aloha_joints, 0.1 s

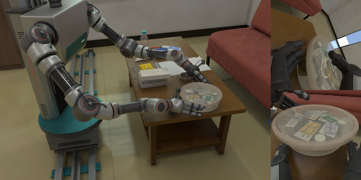R joints 44 23 -72 72 29 -4 107, 754 -42 437, 66 68 -32, 73 -67 8, 126, tips 0 -77 144, 23 103 129, 0 78 145, -23 100 131. L joints 41 10 -27 62 66 -35 99, 837 115 478, 70 -63 -32, -21 -62 76, 61, tips 0 40 145, 23 -38 147, 0 -38 147, -23 -42 147. Torso joints 328. Base. Camera 763 -1158 1226, -22 81 -54, 97 24 -5
[0.719, 0.168, -0.466, 1.079, 1.153, -0.606, 1.724, 0.48, 0.000, 0.040, 0.145, 0.023, -0.038, 0.147, 0.000, -0.038, 0.147, -0.023, -0.042, 0.147, 0.759, 0.400, -1.254, 1.254, 0.508, -0.071, 1.860, 1.00, 0.000, -0.077, 0.144, 0.023, 0.103, 0.129, 0.000, 0.078, 0.145, -0.023, 0.100, 0.131, 0.328, 0.000, 0.000, 0.000]

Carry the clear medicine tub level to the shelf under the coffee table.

[0.699, 0.172, -0.463, 1.148, 1.096, -0.624, 1.802, 0.48, 0.000, 0.040, 0.145, 0.023, -0.039, 0.147, 0.000, -0.039, 0.147, -0.023, -0.032, 0.146, 0.756, 0.421, -1.235, 1.312, 0.496, -0.108, 1.867, 0.97, 0.000, -0.074, 0.145, 0.023, 0.102, 0.130, 0.000, 0.068, 0.149, -0.023, 0.103, 0.128, 0.328, 0.000, 0.000, 0.000]
